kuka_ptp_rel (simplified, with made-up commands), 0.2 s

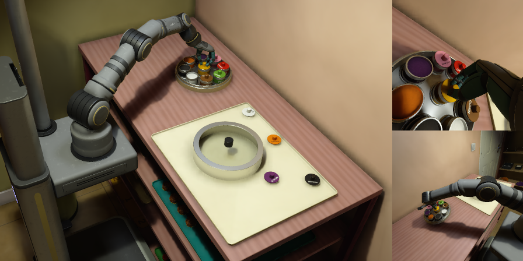R joints -25 58 11 51 -47 58 77, 630 237 63, -1 0 -100, 90 -44 0, 8, tips 13 26 105, 18 46 105, 4 48 105. Torso joints 524. Base. Camera -244 -1098 1141, 40 62 -67, 86 -50 5

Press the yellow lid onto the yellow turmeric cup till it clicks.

GRIP(0.0)
SET_thumb({thumb_x 0.0, thumb_y -3.1, thumb_z 1.0})
SET_index({index_x -0.1, index_y 2.1, index_z 0.8})
